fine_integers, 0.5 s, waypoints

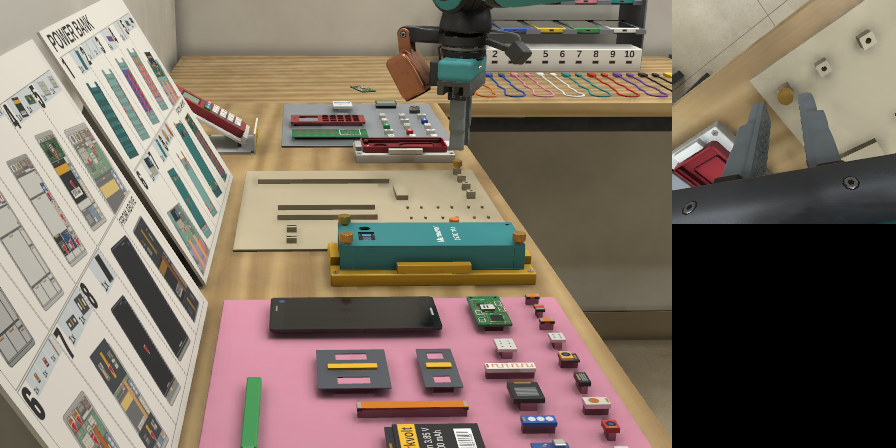R 698 -595 877, 0 0 -100, 14 99 0, 24. Camera 605 818 1208, 18 -93 -31, -98 -19 1
69760,-59549,87693,-2250,-31325,35,2426

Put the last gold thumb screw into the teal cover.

69892,-59434,84962,-2258,-31321,30,2426
